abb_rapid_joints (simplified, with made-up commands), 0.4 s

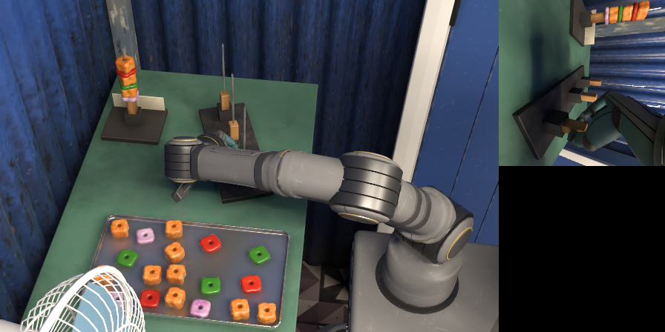R joints -50 37 -64 99 -22 74 52, 401 -138 848, -62 -26 -74, 35 -94 3, 9, tips 13 24 104, 13 52 106, 6 38 53. Torso joints 369. Base. Camera 260 753 1814, 10 -67 -74, -99 -14 0
MoveAbsJ [-50.0,37.3,-64.0,99.3,-21.8,73.6,52.0], v10, fine, tool0;
g_MoveTo 8.6;
Set_thumb [12.8,23.7,104.2];
Set_index [12.9,51.8,105.8];
Set_middle [5.7,38.1,52.6];
Set_torso [369.1];
Set_base [0.0,0.0,0.0];

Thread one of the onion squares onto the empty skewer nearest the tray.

g_MoveTo 17.8;
Set_thumb [12.7,19.0,104.2];
Set_index [12.9,60.2,104.8];
Set_middle [5.7,37.1,56.8];
Set_base [0.1,0.0,0.0];
